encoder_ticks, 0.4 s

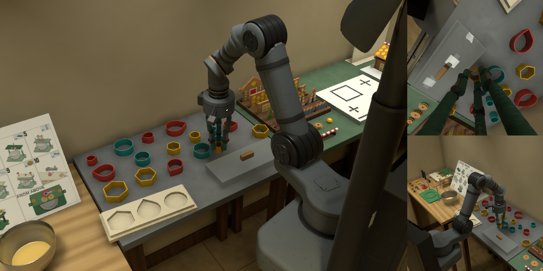R joints 18 -11 24 115 -12 48 -4, 533 -87 82, 0 0 -100, 27 96 0, 29. Torso joints 723. Base. Camera -233 677 944, 59 -53 -61, -68 -73 -2
2249,1927,2316,3362,1906,2593,2005,29,723,0,0,2048

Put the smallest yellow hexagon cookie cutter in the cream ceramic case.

2116,1894,2297,3376,1907,2599,2174,26,723,0,0,2048
